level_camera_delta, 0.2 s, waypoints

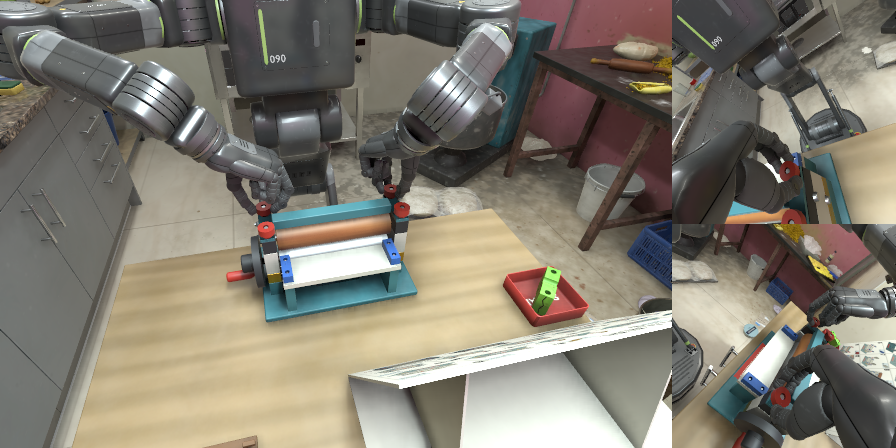R -127 371 490, 0 100 0, 95 0 33, 17, tips 14 32 123, 24 63 125, 6 65 125, -10 40 59, -21 40 53. L 90 373 534, -1 100 0, 48 0 -88, 15, tips 23 -33 123, 23 -66 125, 5 -60 124, -10 -40 58, -21 -40 53. Base. Camera 1429, -1 64 76, 100 1 0

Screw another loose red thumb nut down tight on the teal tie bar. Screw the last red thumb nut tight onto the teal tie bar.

R498499499499520499485t503516495i498489497m500493497r500501499l500500499 L501499501500521499486t491485494i499511497m501503499r500499499l500499499 B500500500
